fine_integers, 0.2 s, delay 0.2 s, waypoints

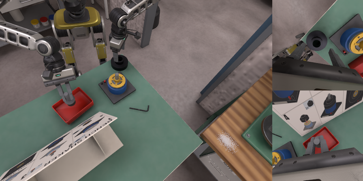R 602 -71 124, 57 5 -82, 9 -100 0, 17. L 385 190 95, 0 1 -100, 83 -56 0, 80. Camera 947 69 741, -45 20 -87, 26 96 9
60177,-7149,12422,-29663,-1350,-9314,1686,38537,18963,9521,-27710,-14722,-81,8028

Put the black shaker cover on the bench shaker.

60167,-7140,12432,-29665,-1353,-9318,0,38261,19079,8121,-27704,-14702,-41,8028
